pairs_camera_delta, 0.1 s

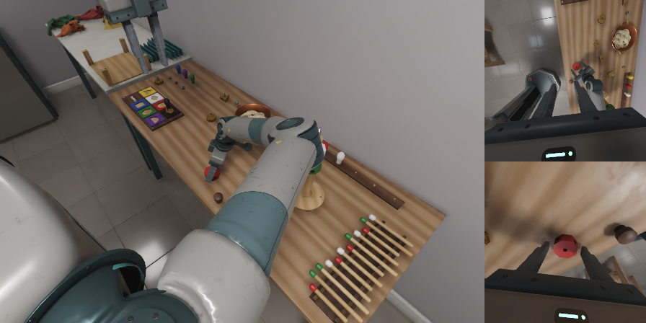R -120 38 1026, -32 58 75, -23 72 -65, 81. L -227 -250 659, 5 68 73, 76 -50 41, 44. Base. Camera 803, -5 -67 -74

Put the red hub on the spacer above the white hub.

R: position x=+1 y=+4 z=+5 rotation rx=+0.1 ry=+0.1 rz=+0.0 | L: position x=+0 y=+0 z=+0 | base forward=+0 left=+0 turn_left=+0.0
